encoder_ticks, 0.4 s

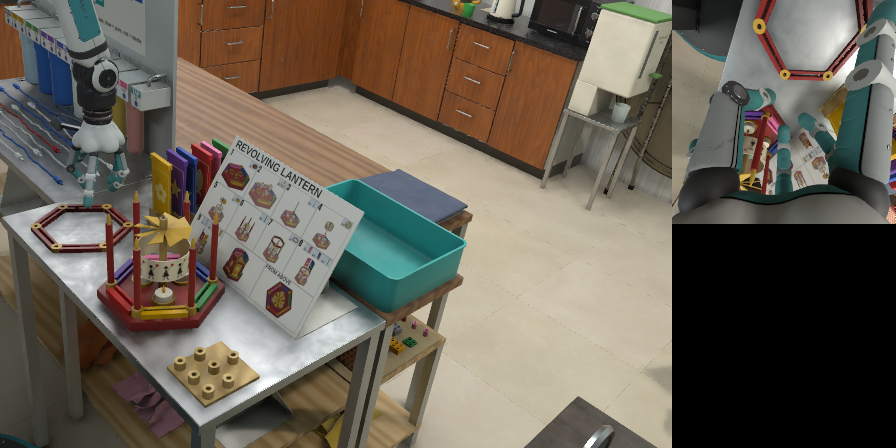R joints -4 38 126 -1 16 31, 457 27 977, 0 0 -100, 90 -44 0, 40, tips 0 -29 147, 109 -35 133, 16 22 147, -16 22 146, -113 -36 129. Torso joints 883. Base. Camera -258 -1159 1715, 70 51 -50, 65 -75 14
2003,2475,3483,2042,2235,2397,40,0,-29,147,109,-35,133,16,22,147,-16,22,146,-113,-36,129,883,0,0,2048

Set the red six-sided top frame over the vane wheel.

1890,2546,3456,2055,2191,2652,35,0,-27,145,112,-36,130,15,21,146,-15,21,147,-112,-36,129,883,0,0,2048
